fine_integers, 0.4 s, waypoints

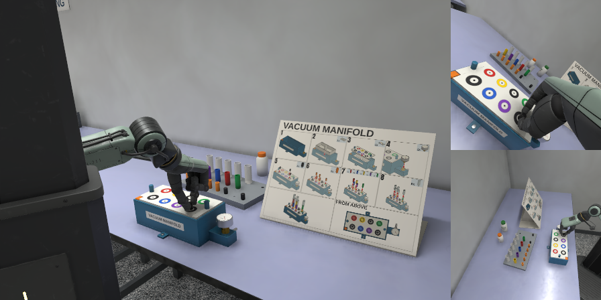R 179 -357 109, 3 -7 -100, 56 -83 8, 2, tips 19 42 148, 22 72 150, 8 54 76, -13 51 67. Base. Camera -722 -107 545, 88 -35 -31, -39 -92 -6
17919,-35666,10855,29324,8954,161,207,1936,4182,14822,2161,7178,14986,831,5420,7589,-1341,5132,6714,0,0,0

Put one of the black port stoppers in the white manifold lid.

17918,-35670,11034,29332,8958,158,834,1926,3608,14825,2048,7726,14983,825,5334,7643,-1340,5084,6910,7,0,0
